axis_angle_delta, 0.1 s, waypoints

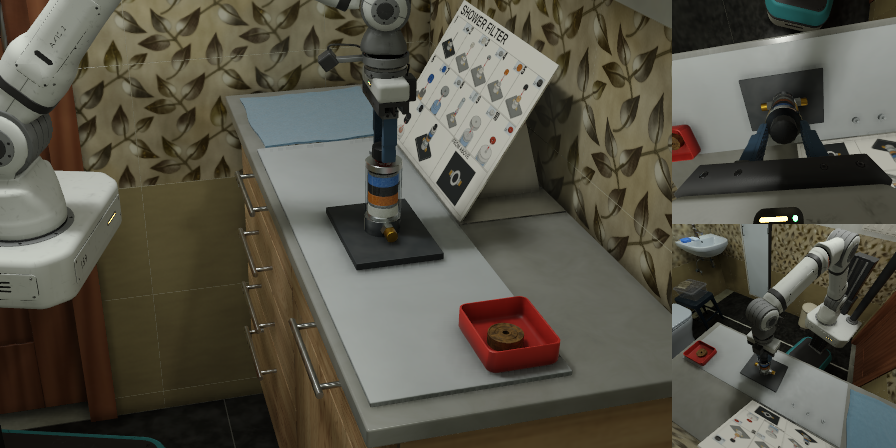R 659 0 1024, 1 0 -100, -27 96 0, 45. Base. Camera 705 -1374 1604, -8 88 -46, 100 9 0

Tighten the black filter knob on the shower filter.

position: 0.0 0.0 0.0; rotation: 0.00 0.00 1.00 22.0; gripper: 5.0
base: -0.1 0.0 0.0
